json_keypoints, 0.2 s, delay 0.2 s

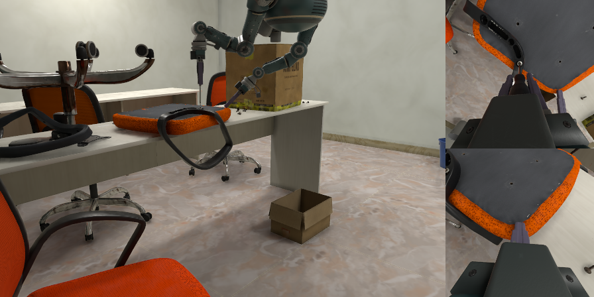R 305 131 832, 46 53 -71, 76 -65 0, 0. L 240 350 968, 0 0 -100, 86 -51 0, 30. Camera -1031 1351 1075, 72 -64 -25, -67 -74 -1
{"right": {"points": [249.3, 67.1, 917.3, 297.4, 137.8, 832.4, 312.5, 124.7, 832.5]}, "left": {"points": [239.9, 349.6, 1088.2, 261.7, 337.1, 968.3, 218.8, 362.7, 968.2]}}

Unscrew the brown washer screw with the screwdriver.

{"right": {"points": [249.7, 68.2, 908.1, 296.8, 137.5, 821.6, 311.9, 124.5, 821.6]}, "left": {"points": [239.2, 352.1, 1089.2, 239.7, 342.5, 969.2, 239.2, 362.7, 969.3]}}
